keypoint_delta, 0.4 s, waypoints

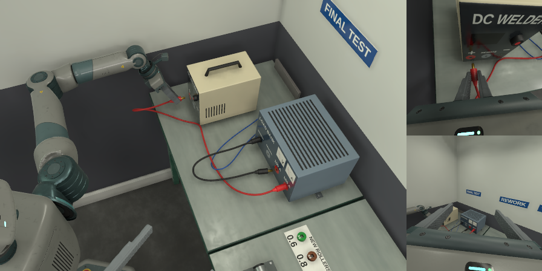R -54 668 223, 56 7 83, 82 7 -56, 128. L -129 1189 1048, 50 86 -3, 30 -21 -93, 19. Base. Camera 1250, -1 81 59, 100 1 0

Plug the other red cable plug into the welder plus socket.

R500500500499500500499500500 L505501503494505518506497483 B500500500
